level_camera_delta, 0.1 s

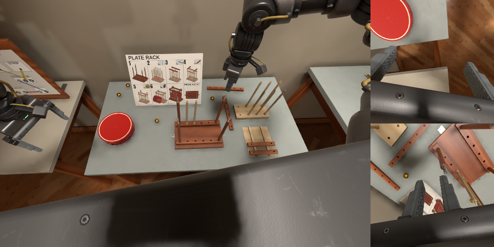R 187 475 442, 0 100 0, -46 0 -89, 26. L -439 440 210, 0 100 0, -33 0 -94, 110. Base. Head -11 61. Camera 1573, 0 88 48, 100 0 0

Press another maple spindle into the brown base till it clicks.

R537505509500500500500 L500500500 B500500500
